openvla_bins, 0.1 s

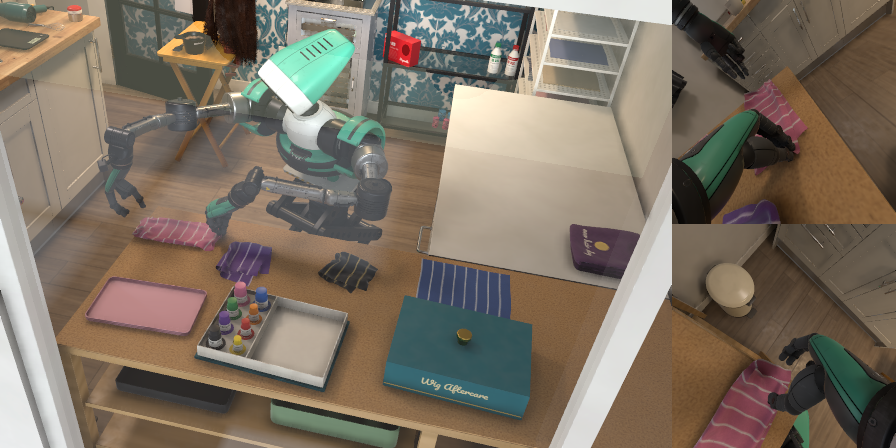R -591 -47 1896, 47 77 42, -86 29 43, 54, tips 15 12 124, 24 81 125, 7 81 125, -10 40 66, -22 39 60. L -338 17 1928, -7 80 60, 98 17 -12, 0, tips 15 -41 126, 25 -51 126, 7 -53 127, -10 -42 56, -22 -42 51. Base. Camera 1993, 7 -80 -59

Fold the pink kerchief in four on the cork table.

128 128 128 128 128 128 143 128 128 128 128 128 128 128 128 128 128 128 128 128 128 128 128 126 128 128 128 128 0 128 128 128 128 128 128 128 128 128 128 128 128 128 128 128 128 128 128
